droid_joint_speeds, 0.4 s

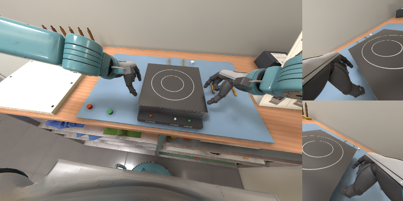R joints 110 67 -96 140 61 -65 86, 446 -181 83, 0 30 -95, 100 -1 0, 45, tips 15 6 124, 15 88 126, 7 44 74. L joints 129 47 -115 137 59 -60 106, 449 105 85, -1 -29 -96, -100 1 0, 46, tips 15 -5 124, 15 -88 125, 6 -43 74. Torso joints 238. Base. Camera 168 9 391, 57 7 -82, 13 -99 0

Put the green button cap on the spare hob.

[0.09, -0.06, 0.05, -0.15, 0.17, -0.03, -0.16, 0.66, 0.000, 0.026, 0.000, -0.001, -0.024, 0.000, 0.000, 0.000, 0.000, 0.14, 0.10, -0.02, -0.01, 0.20, 0.09, -0.25, 0.66, 0.000, -0.024, 0.000, 0.000, 0.029, 0.000, 0.000, 0.000, 0.000, 0.003, 0.000, 0.000, 0.000]
